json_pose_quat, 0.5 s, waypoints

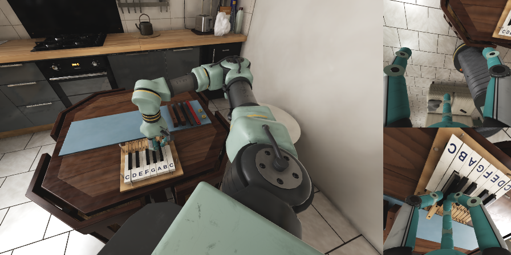R 406 -321 830, 5 -1 -100, 61 79 3, 6, tips 0 -18 146, 7 4 144, -6 4 145. L 523 136 1081, 0 0 -100, 0 -100 0, 142, tips 0 82 147, 71 -41 147, -71 -41 147. Base. Head -56 43. Camera 71 -70 1298, 41 -61 -68, -83 -56 0
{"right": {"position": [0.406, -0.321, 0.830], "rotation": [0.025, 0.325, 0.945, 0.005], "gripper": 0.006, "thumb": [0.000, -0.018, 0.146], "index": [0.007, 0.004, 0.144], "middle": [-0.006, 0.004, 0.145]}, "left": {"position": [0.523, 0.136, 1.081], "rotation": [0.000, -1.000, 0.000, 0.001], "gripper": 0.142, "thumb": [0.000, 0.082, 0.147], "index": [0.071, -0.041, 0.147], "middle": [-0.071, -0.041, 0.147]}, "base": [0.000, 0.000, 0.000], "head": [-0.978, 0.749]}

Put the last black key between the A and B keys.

{"right": {"position": [0.408, -0.320, 0.812], "rotation": [0.025, 0.334, 0.942, 0.005], "gripper": 0.000, "thumb": [0.000, -0.006, 0.140], "index": [0.006, -0.002, 0.142], "middle": [-0.003, -0.004, 0.141]}, "left": {"rotation": [0.000, -1.000, 0.000, 0.000]}}
